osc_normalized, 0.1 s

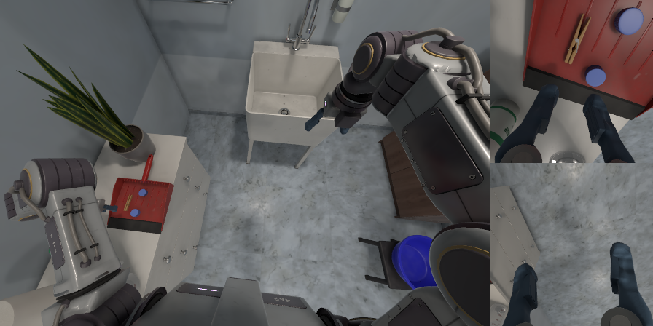R 467 -173 1239, 0 0 -100, 0 -100 0, 72. L 224 537 935, -1 -1 -100, 11 -99 1, 26. Base. Camera 216 6 1585, 36 4 -93, 11 -99 0

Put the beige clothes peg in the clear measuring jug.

[0.000, 0.000, 0.000, 0.000, 0.000, 0.000, -1.00, 0.022, 0.008, -0.058, 0.010, 0.001, -0.042, 0.28, 0.000, 0.000, 0.000]
